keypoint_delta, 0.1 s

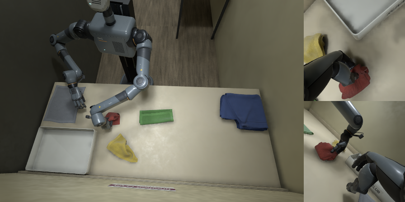R -550 1086 442, 13 93 -35, 28 -37 -88, 49, tips 16 14 123, 27 80 125, 6 80 125, -16 80 121. L -377 1151 334, 5 70 71, 4 -71 70, 3, tips 18 -41 122, 25 -61 125, 6 -61 125, -13 -52 119. Base. Camera 1196, -3 92 39, 100 4 0

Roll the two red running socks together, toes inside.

R500500500499502504501498496t500500500i500500500m500500500r500500500 L502500500498504497499497503t503471484i498522490m500512494r500501500 B500500500
